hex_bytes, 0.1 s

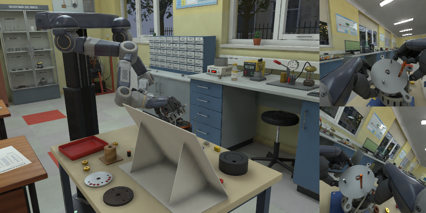R 43 372 1138, 55 82 16, 83 -56 -2, 35, tips 10 13 124, 13 83 125, 6 44 74, -10 41 66, -21 39 59. L 64 397 1232, 40 58 -71, -83 56 -1, 36, tips 8 -12 124, 13 -82 125, 6 -43 74, -10 -40 66, -21 -39 59. Base. Camera 1360, -1 28 96, 100 3 0

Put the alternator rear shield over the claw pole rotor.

80380D7F2800800800CB080D8077FC8008008008008008008008008008008008008077F47FE800800800CA68167FA7FF80F81480C800800800800800800800800800800800800
